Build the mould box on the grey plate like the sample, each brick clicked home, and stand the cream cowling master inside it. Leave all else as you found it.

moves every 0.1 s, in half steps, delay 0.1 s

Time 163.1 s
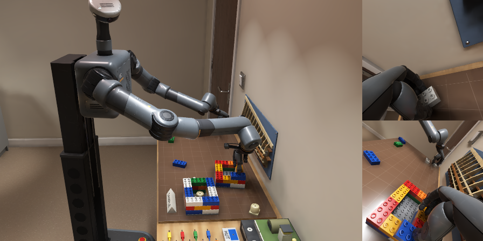C523 R564679543500600499503501600040t515520624i526576625m506576624r487540567e483610493 L564696679499600500416499446028t516477624i525433625m506433624r487458558e457629687

R408484467502482500500e446494421 L494452410500530498500
R403492462502480500500t501498499e441492424 L496462396500530500500
R403502460502480500500e438494429 L501474389500530502500
R407506463502480502500e437492437 L505482389500530502500
R406506465500480502500e440488446 L503484391500532500500
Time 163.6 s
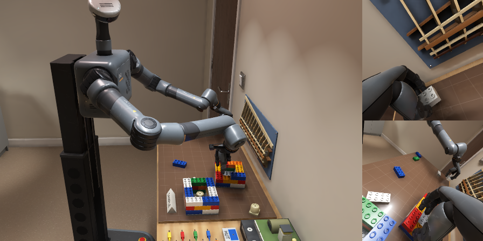C523 R542676534501600500488500599041t516518623i526576625m506576624r487540567e470609476 L564686656500600500405500469028t517477624i525433625m506433624r487458558e460628686

R404506465500480502500e441484452 L501484391500532500500
R408508467500480502500 L499484389500530500500
R420510469500482502500 L502486387498526500500
R443510477500486502500 L504492387498520500500t500492498m500502499
R464508484502490502500 L504494385500514500500
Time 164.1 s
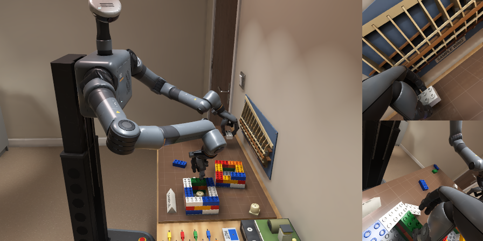C523 R516678524500600499469501595042t516518623i526576625m506576624r487540567e453605462 L566681623499600500400499498028t517477624i525433625m506433624r487458558e470631675

R483504493 L504494387500508500500
R494502497 L502494387e539508431
L502494387e538504427
L502494387e535502420
L502496387e532500416
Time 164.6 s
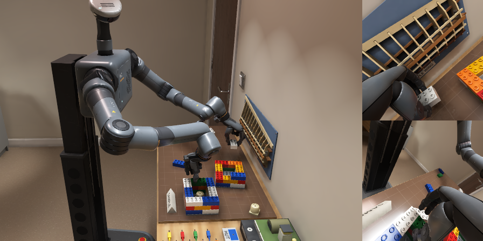C523 R513679523500600500466500594042t516518623i526576625m506576624r487540567e451604461 L567680594499600500400499503028t516477623i525433625m506432624r487458558e479633660

L502498387e528496413
L502500387e525490409
L501500389e521484406
L502500397
L502502409
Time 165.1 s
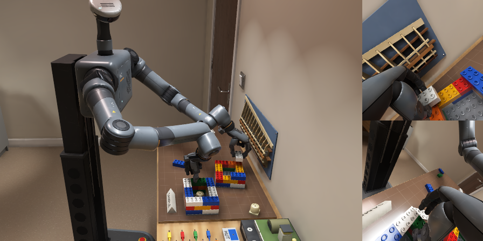C523 R513679523500600500466500594042t516518623i526576625m506576624r487540567e451604461 L569680563499600500400499503028t516477623i525433625m506432624r487458558e487631635

L501502431
L501502458
L501500482
hold
hold
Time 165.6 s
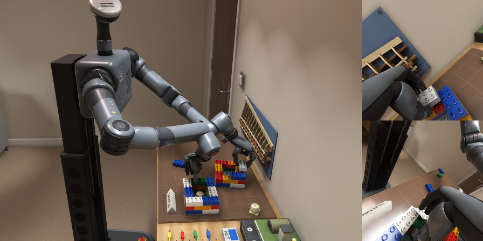C523 R513679522500600500466500594042t516518623i526576625m506576624r487540567e451604461 L569680547499600500400499503028t516477623i525433625m506432624r487458558e489627619

hold
L498500500
L496498499
L494498501
L493498503
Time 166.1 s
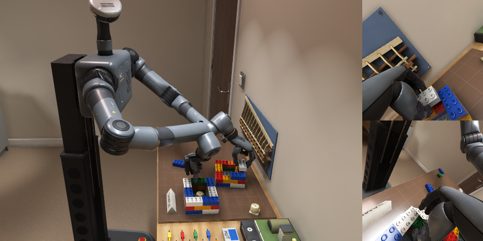C523 R513679523500600500466500594042t516518623i526576625m506576624r487540567e451604461 L569680547500600500400500503028t516477623i525433625m506432624r487458558e489627620

hold
hold
hold
L501510504500504500500
L501518506498506500500
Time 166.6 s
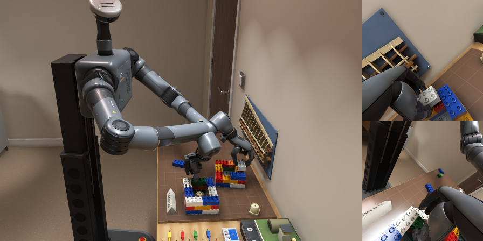C523 R513679523500600500466500594042t516518623i526576625m506576624r487540567e451604461 L568680547500600500400500503028t516477623i525433625m506432624r487458558e488627621

L501524506498504500500
L500524502
L498520498
L498514498
L499508496
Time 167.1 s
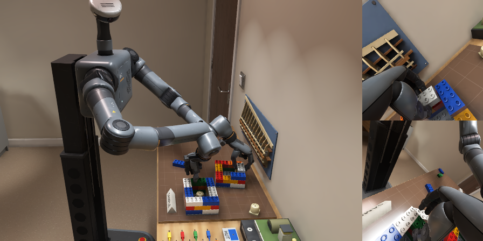C523 R513679523500600500466500594042t516518623i526576625m506576624r487540567e451604461 L568686548500600499400500506028t516477623i525433625m506432624r487458558e487629621

L498506498
L500502498
L502502498
L504502499
L504502499t501494499i500503499m500502500
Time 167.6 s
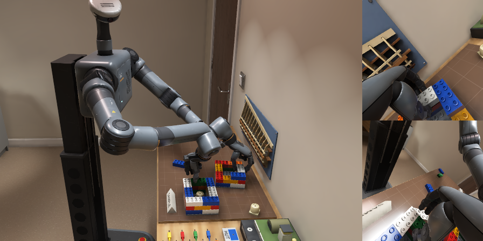C523 R513679523500600500466500594042t516518623i526576625m506576624r487540567e451604461 L568687548500600499400500506028t516477623i525433625m506432624r487458558e487629620

Lt500498500i500501500m500501500
L500504500t500499500i500499500m500499500
L500502500t500501500i500498500m500498500
L500496500t500501500i500497500m500497500
L500484500t500502500i500497500m500497500
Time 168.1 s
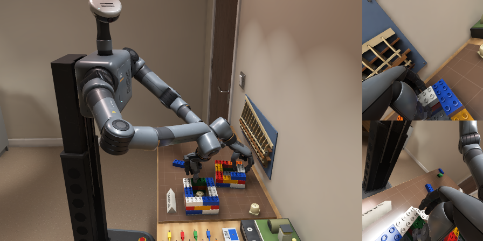C523 R513679523500600500466500594042t516518623i526576625m506576624r487540567e451604461 L568687548500600499400500506031t516479624i525432625m506431624r487458558e487629620

L500474502t501505500i501493500m500494500r500500501
L500470502i501493500m500494500r500501505
L498474502t501502500r500502506e508492511
L484482501i500498500r500501506
L471492502r500500504
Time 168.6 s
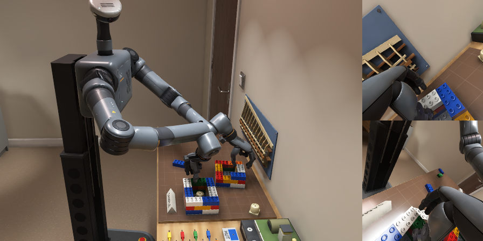C523 R513679523500600500466500594042t516518623i526576625m506576624r487540567e451604461 L568681548500600499400500506042t517483624i526424625m506424624r487459562e488628622

L465500503
L467506503
L480514501r500500501
L492522501
L496528499
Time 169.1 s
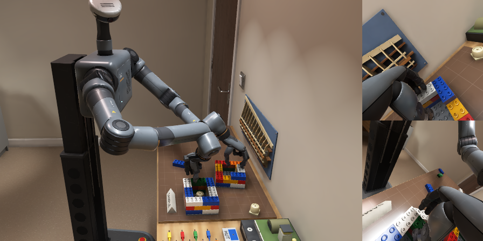C523 R513679523500600500466500594042t516518623i526576625m506576624r487540567e451604461 L561681548500600499400500506042t517483624i526424625m506424624r487459566e486632626

L494534501
L491542503
L493548503m500499502
L496546501
hold
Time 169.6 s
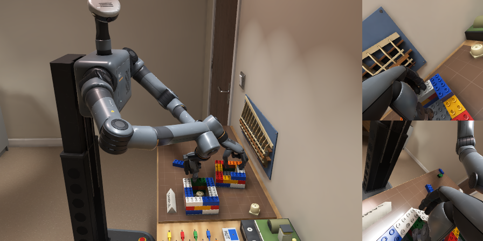C523 R512678523500600500466500594042t516518623i526576625m506576624r487540567e451604461 L560684548504600498400504506042t517483624i526424624m506423623r487459567e485633626

Lm500501503
L495544503i500499501m500501504
R507500497
R507492497e500486500 L495534503e496492497
R507476497e500470500 L495518503m500501504e496474497
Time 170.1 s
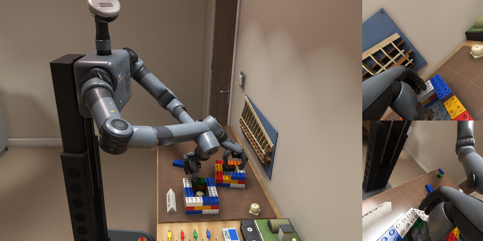C523 R512678523500600500466500594042t516518623i526576625m506576624r487540567e451604461 L560684548505600499400505506042t517483624i526424625m506423623r487459567e484633626

R506462499e500458500 L496498501e497462495
R504454499e500454500 L496480501m500502503e498458498
R500456500e500456500 L496466501e500458498
R500464502e502464502 L500464502m500502499e498460498
L500482502m500500497e498478498
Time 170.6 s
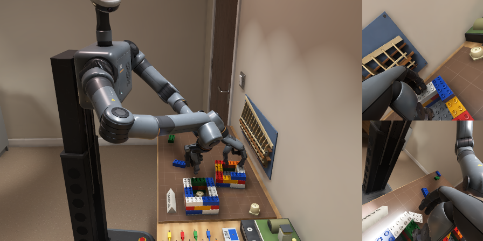C523 R513667522500600500466500594042t516518623i526576625m506576624r487540567e451594461 L559678548500600499400500506042t517483624i526423625m506424627r487459567e484624626

R500498502
Li500501499
hold
hold
R500500512497488504500 L495498517500508500500
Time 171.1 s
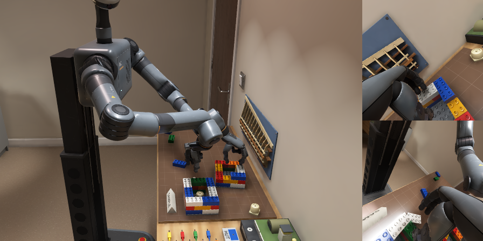C523 R513666523499600500466500594042t516518623i526576625m506576624r487540567e451592461 L560678548500600499400500506042t517483624i526424624m506424625r487459567e484621626

R504504527494476511500 L490498537500516500500
R511516546491462517500 L483502566500526500500
R515530559487454520500 L478504590500536500500
R512546563487458518500 L469504608500542500500e478498636
R509560556490470513500 L460504615500546500500e472482641
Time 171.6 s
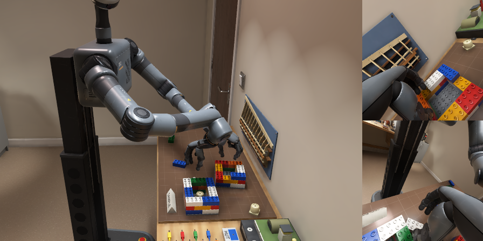C523 R515673534487599489437500578042t516518623i526576625m506576624r487540567e469600477 L554678567500600499405501533042t517483624i526424624m506424625r487459567e480624651

R504566539493484505500 L450504614500546500500e464468636
R500562524 L444504609500546502500
R500550512 L440506608502546502500
R501532506 L442506608502546500500
R499516504 L440508610500546500500
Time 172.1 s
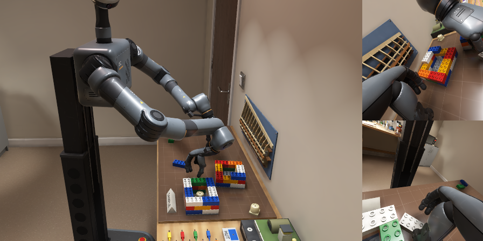C523 R516687541485598485432501573042t516518623i526576625m506576624r487540567e475607488 L540678594500600500425500566042t517483624i526424624m506424625r487459567e471615678

L438510610500546502500
L436510607500546502500
L435510605502544502500
L435510603502544500500
L435512601502542500500
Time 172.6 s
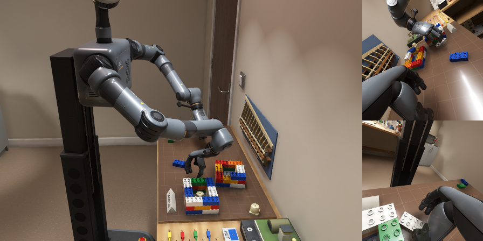C523 R516688541485598485432501573042t516518623i526576625m506576624r487540567e475608489 L522681623500600500460500592042t517483624i526424624m506424625r487459567e462589699

L432512599502544502500
R502500502 L427512600500546502500
L424514599500546502500
L422514595500546502500
R498498498 L421516593502546500500
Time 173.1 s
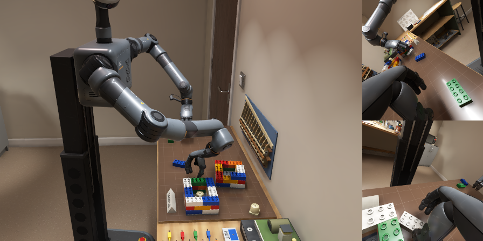C523 R516688541485598485432501573042t516518623i526576625m506576624r487540567e475608489 L502684649500600500501500600042t517483624i526424624m506424625r487459567e452574704

L419518588502546500500
L420520583502544502500
L428518572502542502500
L445514554500532500500
L462510535500522500500
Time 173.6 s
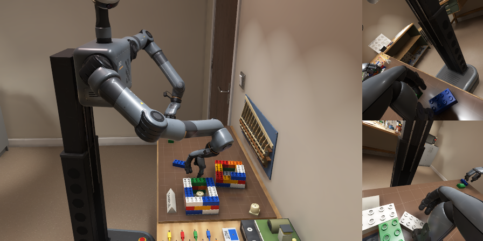C523 R516688541485598485432501573042t516518623i526576625m506576624r487540567e474607489 L480689671501600499542500591042t517483624i526424624m506424625r487459567e445569706

L479506517502512502500
L493502505
hold
hold
R502510500502500502500
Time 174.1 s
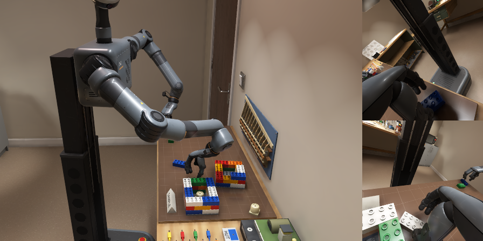C523 R516688541485598485432501573042t516518623i526576625m506576624r487540567e474607489 L477689673500600500547500588042t517483624i526424624m506424625r487459567e444569706

R502520500
R502528500
R500530500
R498528502
R500522500t501502500i500497499m500497500 L500500500
